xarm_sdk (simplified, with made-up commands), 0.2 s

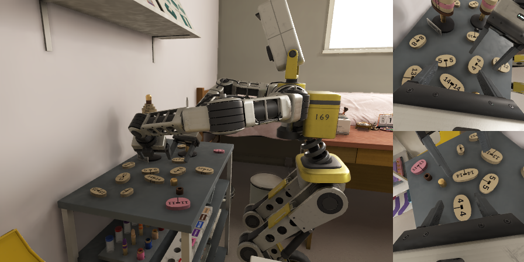R 459 168 67, 19 68 -70, 96 -27 0, 74. L 520 243 93, 12 -70 -71, -99 -17 0, 93. Base. Camera 128 1033 391, 27 -93 -23, -96 -28 0
right.set_servo_cartesian([458.9, 168.1, 67.3, -179.8, -45.2, 74.3])
right.set_gripper_position(569)
left.set_servo_cartesian([519.5, 243.0, 93.4, 179.9, -45.0, -80.0])
left.set_gripper_position(718)
base.move(0.0, 0.0, 0.0)

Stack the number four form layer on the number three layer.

right.set_servo_cartesian([459.7, 166.7, 67.0, -179.9, -45.3, 74.4])
left.set_servo_cartesian([519.6, 242.9, 93.5, 179.8, -45.0, -79.9])
